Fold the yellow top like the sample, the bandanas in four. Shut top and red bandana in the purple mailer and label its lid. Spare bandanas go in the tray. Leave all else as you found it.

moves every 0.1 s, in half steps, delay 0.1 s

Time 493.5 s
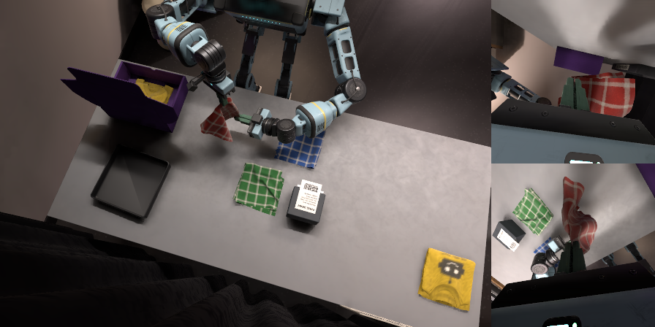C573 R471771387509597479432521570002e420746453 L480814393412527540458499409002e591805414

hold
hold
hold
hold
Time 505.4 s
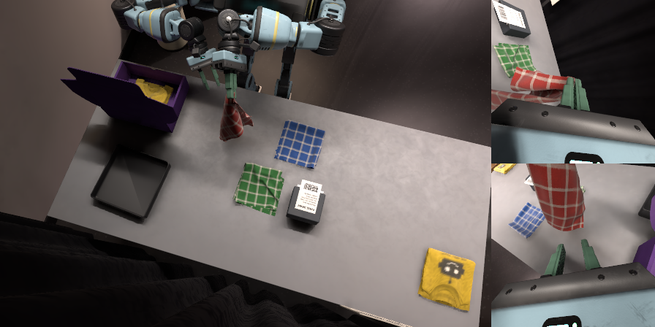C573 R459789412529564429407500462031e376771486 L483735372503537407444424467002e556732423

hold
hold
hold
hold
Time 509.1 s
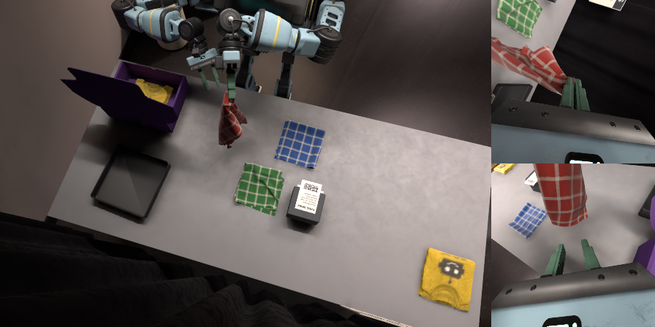C573 R459789412529564429407500462031e376771486 L483735371502543410517411458002e554737420

L500500500502486531500
L500500500502486531500
L500500500502486531500
L500500500502484531500e498504499
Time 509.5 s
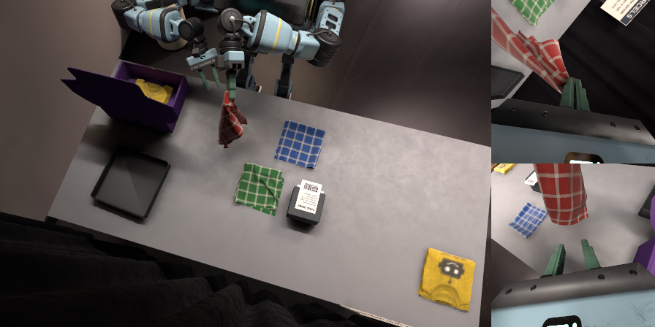C573 R459789412529564429407500462031e376771486 L483735371501545411541418460002e553740419

L500500500502484531500
L500500500502484529500
L500500500502486531500
L500500500502486531500
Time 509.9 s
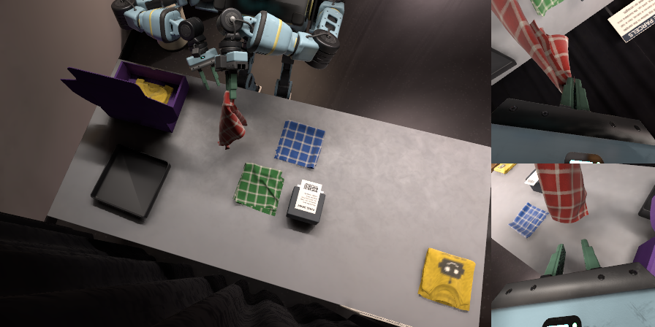C573 R459789412529564429407500462031e376771486 L483736371501546411563431465002e552741418

L502500499504484530500
L500500500504484530500
L498500501502484531500
L500500500502484529500
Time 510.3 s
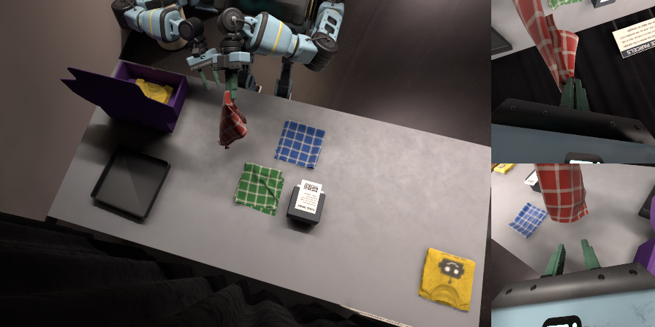C573 R459789412529564429407500462031e376771486 L483735371500548412581448471002e551744417

L500500500502486529500
L500500500502486529500e501504498
L500500500503488526500
L500500500503490520500
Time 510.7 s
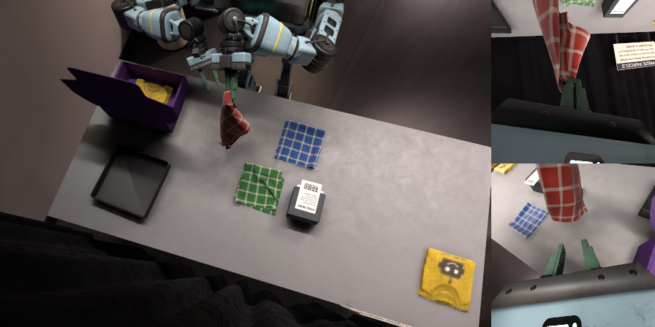C573 R459789412529564429407500462031e376771486 L483735371499549413592467480002e550745417

L500500500502492516500
L500500500501494510500
L500500500500498506500
hold
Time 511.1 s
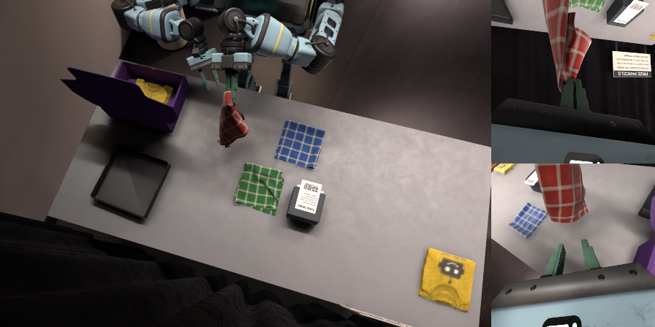C573 R459789412529564429407500462031e376771486 L483736371498550414596477485002e550746416

hold
hold
hold
hold
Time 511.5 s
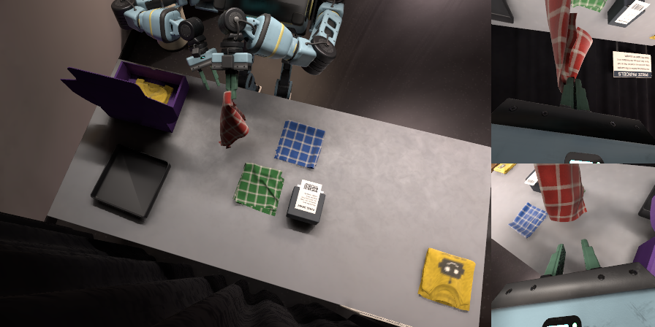C573 R459789412529564429407500462031e376771486 L483736371497550414596478484002e550747416

hold
hold
hold
hold
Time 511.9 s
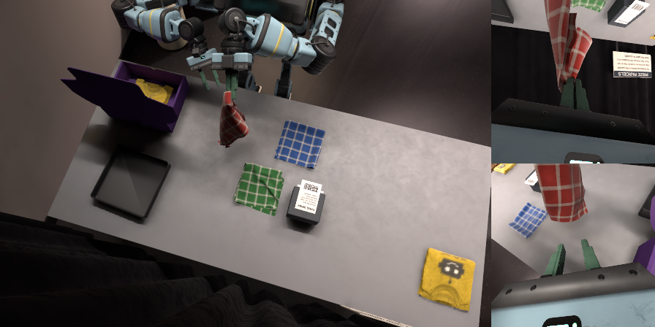C573 R459789412529564429407500462031e376771486 L483736371497550414596478484002e550747416

hold
hold
hold
hold
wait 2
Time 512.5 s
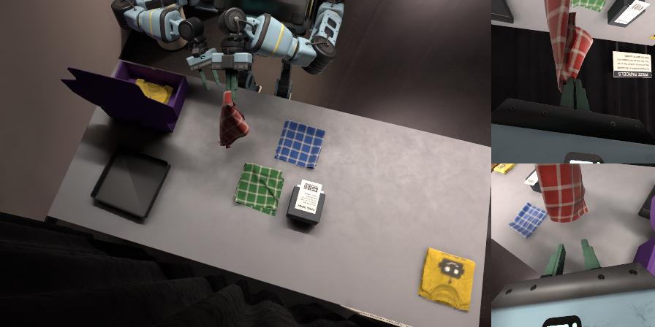C573 R459789412529564429407500462031e376771486 L483736371497550413596478484002e550747416

hold
hold
hold
L501500502502496501500
L501500504507494504500
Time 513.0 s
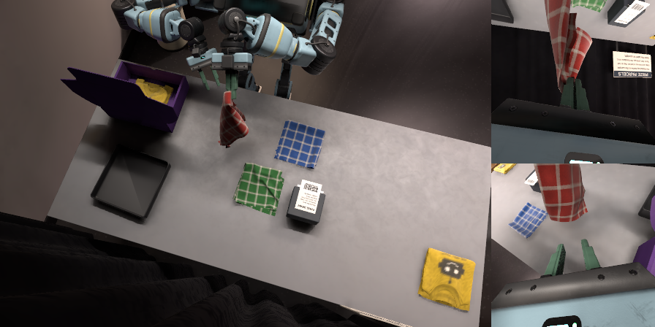C573 R459789412529564429407500462031e376771486 L483736371498550414596478485002e550747416

L502500508511492509500e498488507
L505502509513490511500e505480509
L507502511518488514500e501476510
L508500512521486515500e501476512
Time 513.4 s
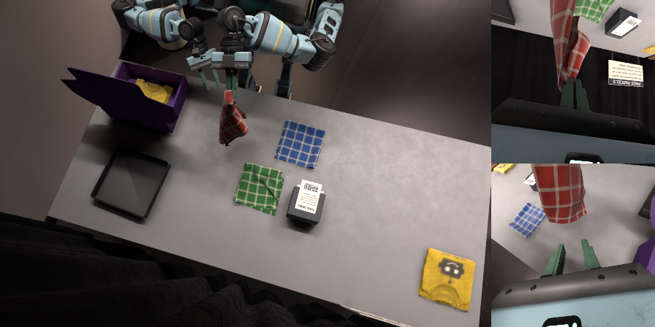C573 R459789412529565429407500462031e376771486 L483736373500557418598486489002e550744417

L508502514521486517500e503474512
L506502515521484517500e501478512
L508502512524484518500e501480510
L506502513524484518500e501482510
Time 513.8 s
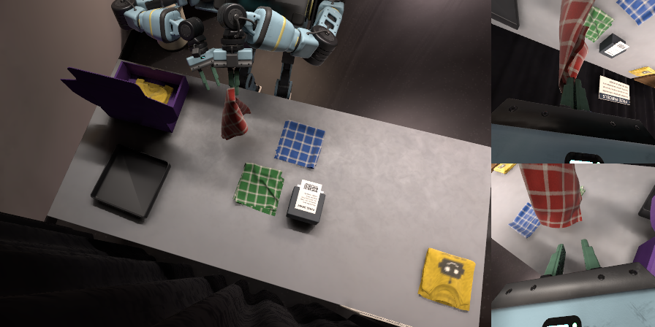C573 R459789412529564429407500462031e376771486 L485736376500570429600499500002e550739420

L508502512521484517500e502486508
L506502515521484517500e502488506
L506500515523484516500e504488507
L508500514523484516500e505494505
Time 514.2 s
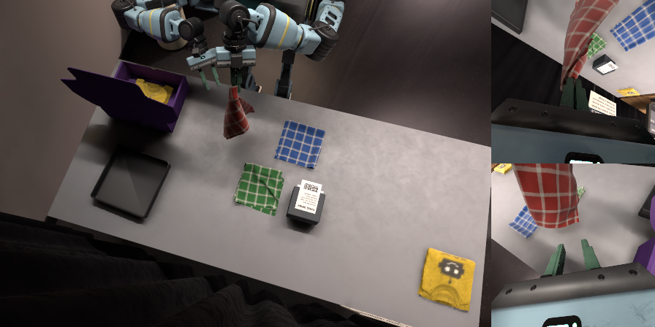C573 R459789412529564429407500462031e376771486 L486737379498581441598512513002e550736422

L508502514521484517500e507494502
L508502512521484517500e511492503
L505500511519486516500e509494502
L503502510516490512500
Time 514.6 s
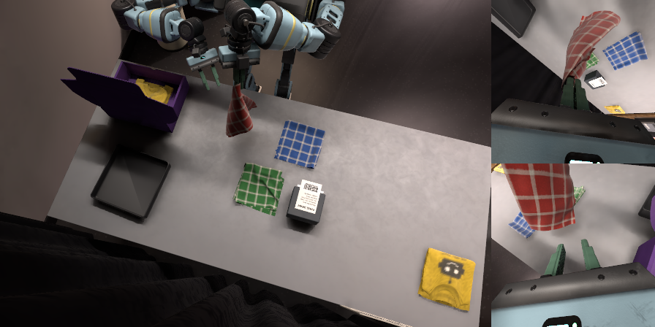C573 R459789412529564429407500462031e376771486 L488737382493589454594521527002e552734423

L502502508511492509500
L503502503508494506500
hold
hold
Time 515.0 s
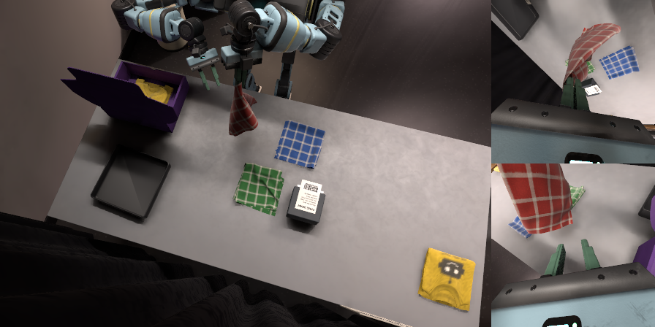C573 R459789412529564429407500462031e376771486 L489737383490591461591525533002e552734422

hold
hold
hold
hold
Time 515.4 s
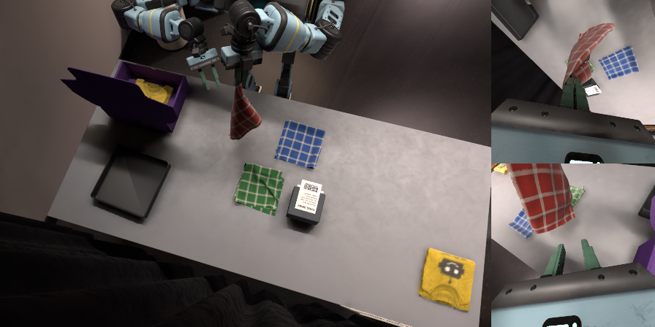C573 R459789412529564429407500462031e376771486 L489737383490591461591524533002e552734422

hold
hold
hold
hold
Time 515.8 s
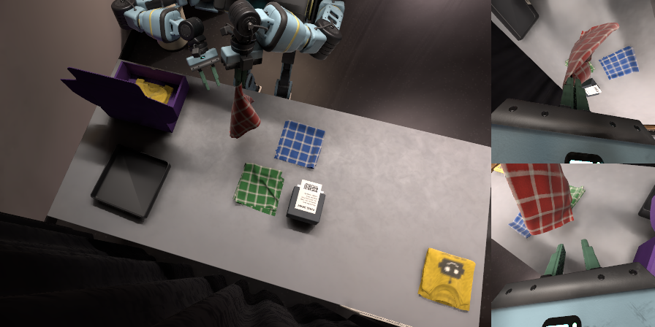C573 R459789412529564429407500462031e376771486 L489737383490591461591524533002e552734422

hold
hold
hold
hold
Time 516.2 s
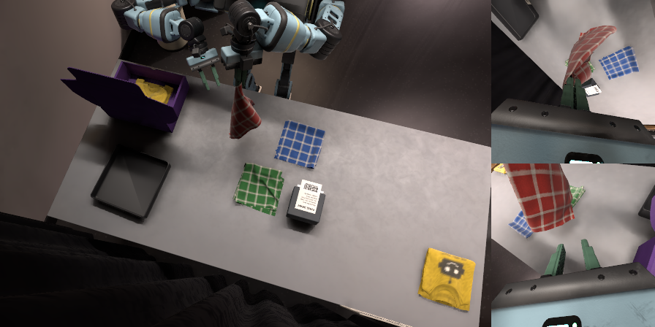C573 R459789412529564429407500462031e376771486 L489737383490591461591524533002e552734422

hold
hold
hold
hold
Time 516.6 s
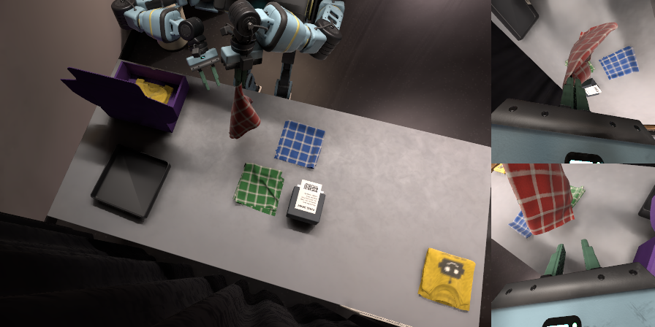C573 R459789412529564429407500462031e376771486 L489737383490591461591524533002e552734422

hold
hold
hold
hold
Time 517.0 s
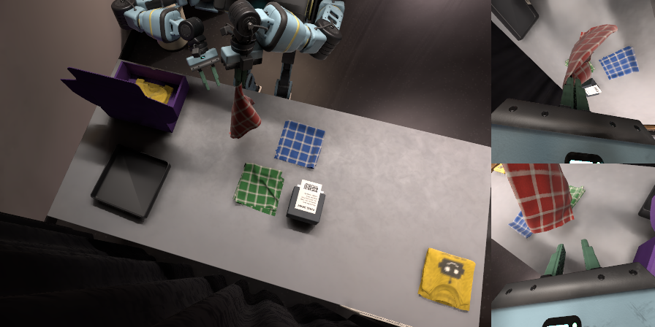C573 R459789412529564429407500462031e376771486 L489737383490591461591524533002e552734422

hold
hold
hold
hold
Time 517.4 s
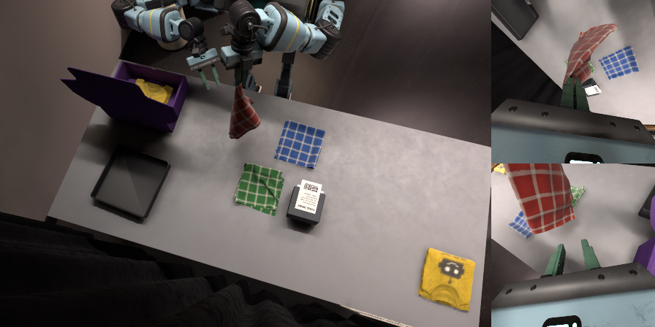C573 R459789412529564429407500462031e376771486 L489737383490591461591524533002e552734422

hold
hold
hold
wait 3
R502502499498502501500 L501500502501496504500
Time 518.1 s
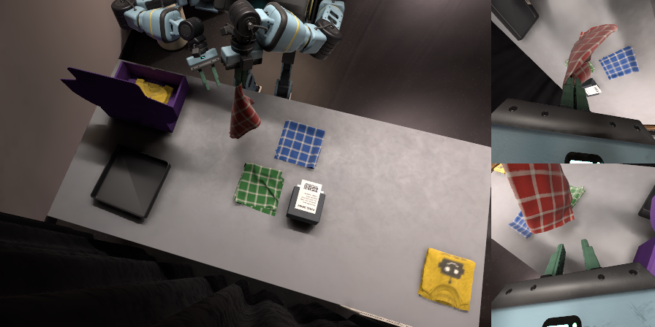C573 R459789412529564429407500462031e376771486 L489737383490591461591524533002e552734422

R506506500498504501500 L498500501502490506500
R513510501498506501500e508498485 L498500501502484508500
R517512502498510499500e511496480 L498500499502478508500
R521514502496512499500 L498498499503474510500
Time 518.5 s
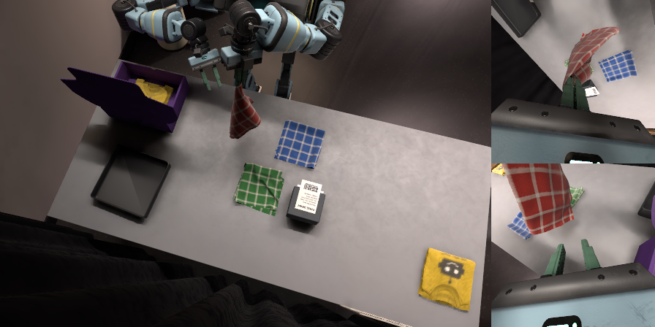C573 R460790412527564428406500465031e377771484 L488737383489591461588527539002e552735422

R523516502494514500500 L496500501503472512500
R523518502494514500500 L496502501504470513500
R523518502496514499500 L498500499504468513500
R523518502496514499500 L498500499504468513500
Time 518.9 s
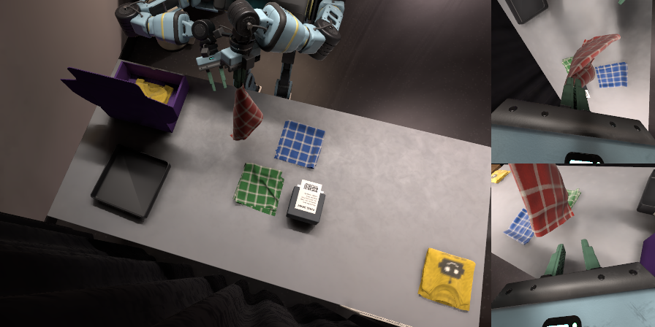C573 R465794413520561423403499474031e381772477 L488737383489591461575533557002e552735422

R523518502496514499500 L496500499504470513500
R523518502496514499500 L496500499504470513500
R523518502493514498500 L498500499504468513500
R523518502494514500500e537504461 L498500501504468513500
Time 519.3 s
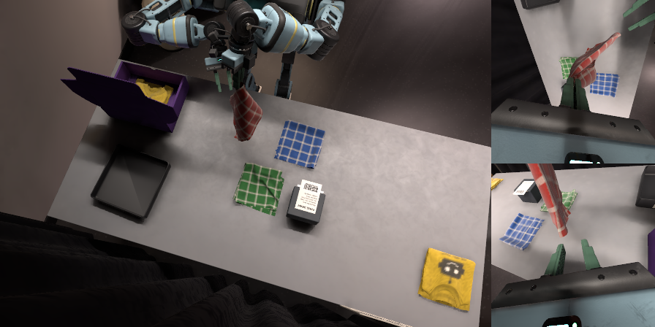C573 R470798413512558419401499485031e388774469 L487737383489591461556538573002e550735422

R523518502496514499500 L496500501504470513500
R521516500496512499500 L496500499503474512500
R517514502496510499500 L498500499503476510500
R513510501498508501500 L498500501502482508500e501494504
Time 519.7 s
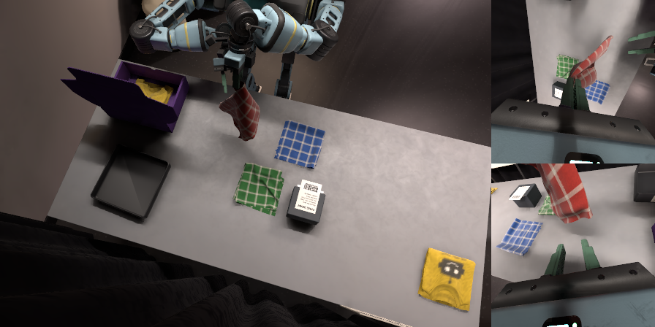C573 R475801413504554416400500495031e396776461 L486737383489591461534541585002e550735422

R510506499498506501500 L498500501501488504500
R506502500 L500498500501494502500
hold
hold
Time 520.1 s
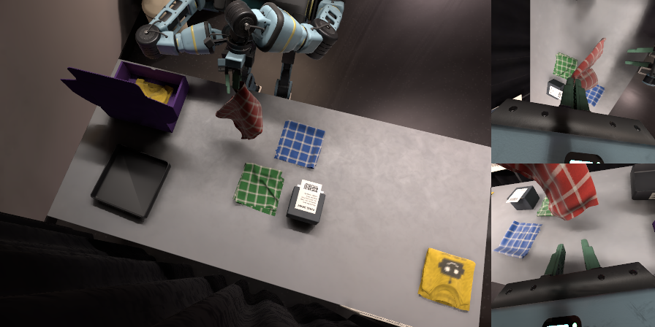C573 R477803413500553415400499499031e400777457 L486737383489591461524541588002e549735423

hold
hold
hold
hold
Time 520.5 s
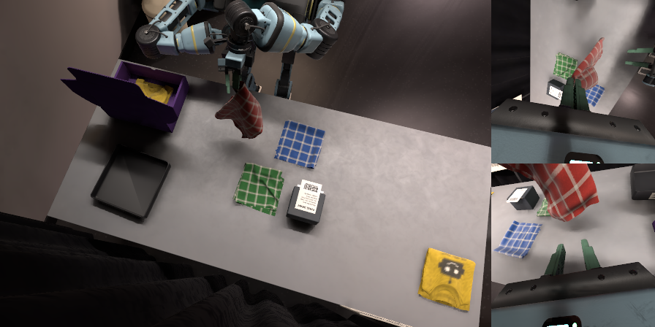C573 R477803413501553415400499499031e400777457 L486737383489591461524541588002e550735423

hold
hold
hold
hold
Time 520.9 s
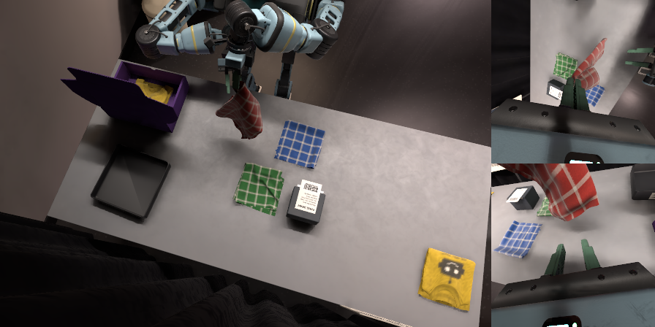C573 R477803413501553415400499499031e400777457 L486737383489591461524541588002e550735423

hold
hold
hold
hold
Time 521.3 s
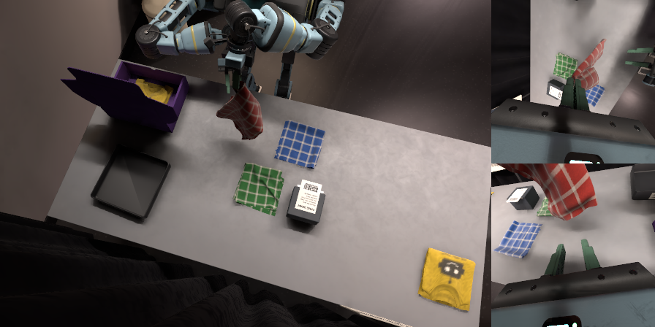C573 R477803413501553415400499499031e400777457 L486737383489591461524541588002e550735423

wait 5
R492500500500496500500
R482498501499492498500
R469494500498486499500
R460490499498480499500
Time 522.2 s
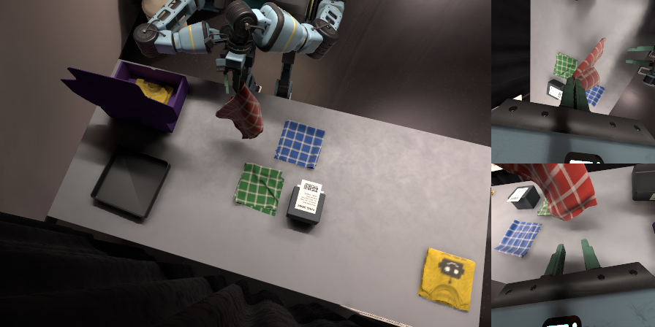C573 R476803413503553415400500496031e397778460 L486737383489591461524541588002e550735423

R455488496498476499500e423494583
R453488494496472499500e423492598
R456490491496470499500 L500500500
R463490485495470497500
